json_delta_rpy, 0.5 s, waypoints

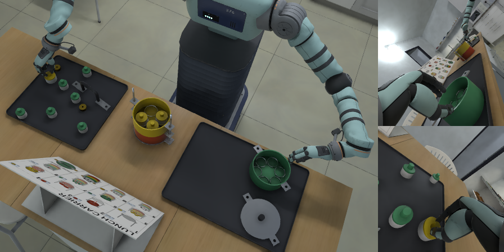R 549 -524 48, -1 0 -100, 89 -46 0, 4, tips 13 27 105, 13 50 106, 5 36 62. L 507 441 91, 27 -43 -86, -46 73 -51, 27, tips 13 -20 104, 18 -59 105, 4 -59 105. Base. Camera 1118 222 1125, -48 -13 -87, -40 91 8

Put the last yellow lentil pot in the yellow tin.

{"right": {"position": {"x": 0.2, "y": 11.9, "z": 59.3}, "grip": 0.01, "thumb": {"thumb_x": 1.7, "thumb_y": 12.8, "thumb_z": -4.3}, "index": {"index_x": 2.0, "index_y": -11.1, "index_z": -4.5}, "middle": {"middle_x": 0.0, "middle_y": 0.1, "middle_z": -4.5}}, "left": {"position": {"x": 0.1, "y": -0.3, "z": 0.2}, "thumb": {"thumb_x": 0.1, "thumb_y": 0.2, "thumb_z": 0.0}, "index": {"index_x": 0.0, "index_y": -0.1, "index_z": 0.0}, "middle": {"middle_x": 0.0, "middle_y": -0.1, "middle_z": 0.0}}, "base": {"forward": -0.1, "left": -0.1, "turn_left": 0.0}}
